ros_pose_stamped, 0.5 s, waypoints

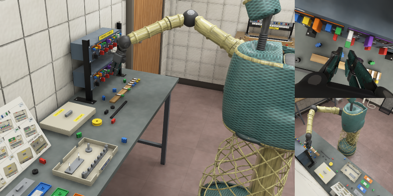R 959 -99 1046, 34 1 -94, 2 -100 0, 19. Base. Camera 83 1638 1851, 30 -83 -46, -93 -35 4
pose: {position: {x: 0.9590, y: -0.0993, z: 1.0459}, orientation: {x: -0.985, y: -0.007, z: -0.171, w: 0.003}}
gripper: {position: 0.0187}
base: {forward: 0.0000, left: 0.0000, turn_left: 0.000}

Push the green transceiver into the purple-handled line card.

pose: {position: {x: 0.9591, y: -0.0991, z: 1.0454}, orientation: {x: -0.986, y: -0.002, z: -0.169, w: -0.002}}
gripper: {position: 0.0020}
base: {forward: 0.0004, left: 0.0000, turn_left: 0.001}
